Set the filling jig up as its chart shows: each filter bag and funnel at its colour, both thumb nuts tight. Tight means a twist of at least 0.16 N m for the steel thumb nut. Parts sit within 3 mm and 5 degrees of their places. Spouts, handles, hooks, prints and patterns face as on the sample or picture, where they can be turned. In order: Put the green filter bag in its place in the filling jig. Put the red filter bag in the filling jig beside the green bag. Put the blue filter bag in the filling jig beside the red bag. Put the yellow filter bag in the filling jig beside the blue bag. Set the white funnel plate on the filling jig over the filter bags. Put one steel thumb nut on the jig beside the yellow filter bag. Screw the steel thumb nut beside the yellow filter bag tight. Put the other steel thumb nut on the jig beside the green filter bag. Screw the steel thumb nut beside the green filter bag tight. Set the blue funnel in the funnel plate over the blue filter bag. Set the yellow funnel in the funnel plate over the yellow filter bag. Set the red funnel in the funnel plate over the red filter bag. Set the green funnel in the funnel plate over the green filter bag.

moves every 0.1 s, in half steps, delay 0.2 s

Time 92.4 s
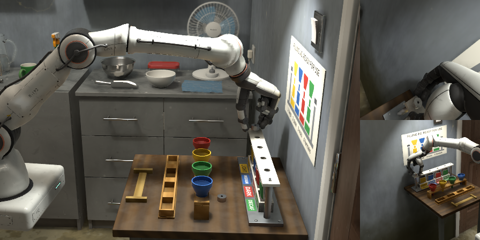C521 R560636606501600500588499547042t522533676i533601680m510593675r486561580l469560572e429568577

Rt500498501i498508501m499507502
Rt500499500i498508500m498506501
Ri498508500m498504501
R498496498500500502500i498518500m497502501
R500490498496500508500i499517499m498501500
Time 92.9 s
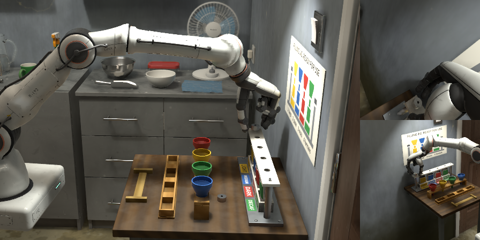C521 R560636606501600500588499547055t522531677i530612681m508602678r486561580l469560572e429568577

R502486500492500514500i500515499
R502486502492500514500t500499500i500511499
R500488500494500514500i500506499
R502486498492500512500i500506499
R500488500492500512500i500506499
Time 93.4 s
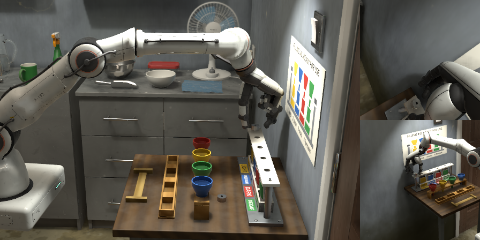C521 R560633605489599494588512546067t522531677i529635680m506603678r486561580l469560572e437578579

R488488500494500512500i500503500
R470486495496500510500i500504499
R456484491i500505499
R450486489498500502500
R450492489i500504499
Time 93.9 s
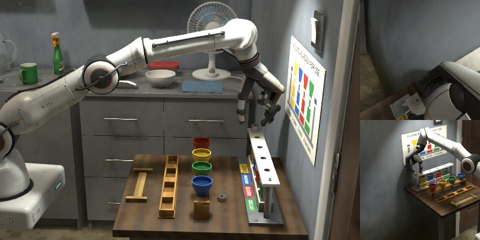C521 R556630605482598490587521546071t521530677i529643678m506603678r486561580l469560572e440582580

R458500491i500503499
R476510491
R491514482
R507510468
R511500456
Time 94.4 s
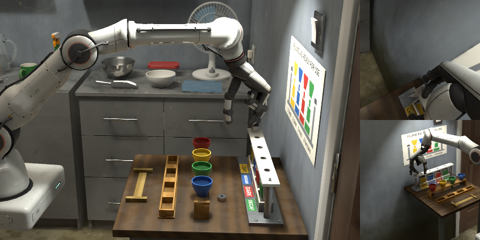C521 R547632601481598489586521545074t522530677i530648677m506602677r486561580l469560572e430569578

R503498458
R493496464i500499500
R483498466i500496501
R475498477i500492503
R470498491i502495502
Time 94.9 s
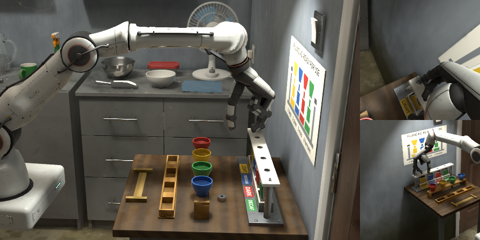C521 R548632592482598490587521545075t521530677i529649676m506602678r486561580l469560572e430569575

R470498503i504502499
R476498515i505505498
R483498529i506507498
R491498538i506507498
R499498540i503507498
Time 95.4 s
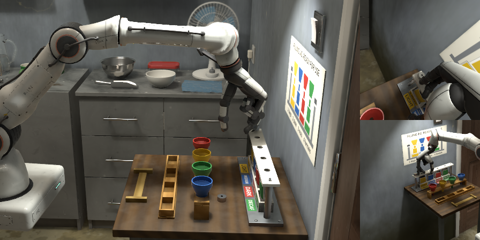C521 R542632594481598490587522545070t521530677i531639680m506602678r486561580l469560572e424563575

R507498538i502511496
R515498524i496517494
R520498509i492515494
R524496493i496500500
R521498479i500495502
